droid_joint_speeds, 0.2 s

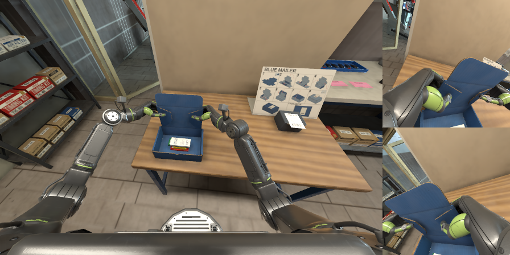R joints 19 12 -20 106 36 -49 58, 543 -11 186, 18 89 -42, 98 -19 2, 7, tips 16 39 121, 21 60 124, 4 62 124, -13 68 121, -28 70 109. L joints 27 33 -18 90 84 -51 26, 559 135 184, -2 -90 -43, -100 4 -2, 3, tips 16 -39 121, 20 -56 124, 4 -57 123, -12 -61 120, -27 -63 108. Torso joints 459. Base. Head 0 50. Camera 101 1 623, 64 0 -77, 0 -100 0

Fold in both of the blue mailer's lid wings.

[-0.41, 0.12, -0.09, 0.12, 0.14, 0.91, -0.51, 1.00, -0.002, 0.012, -0.002, -0.005, -0.005, -0.002, 0.000, -0.006, -0.003, 0.000, -0.007, -0.005, 0.000, 0.000, 0.000, -0.53, -0.17, 0.40, 0.11, 0.60, 0.29, -1.11, 1.00, 0.001, -0.016, -0.006, 0.000, 0.015, -0.005, 0.000, 0.020, -0.005, 0.000, 0.000, 0.000, 0.000, 0.000, 0.000, 0.000, 0.000, 0.000, 0.00, 0.00, 0.00]
